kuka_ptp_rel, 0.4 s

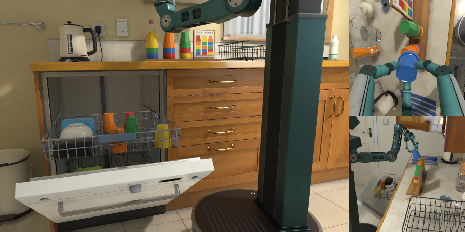R joints 47 78 94 -59 -108 -164, 322 -469 1165, -6 -48 -88, 38 80 -46, 44, tips 0 -30 152, 27 15 152, -25 15 152. Torso joints 485. Base. Camera 440 983 890, -10 -98 -19, -99 11 -1

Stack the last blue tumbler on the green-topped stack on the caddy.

PTP_REL {A1 15.13, A2 13.16, A3 -25.41, A4 16.96, A5 -2.12, A6 1.67}
GRIP(28.7)
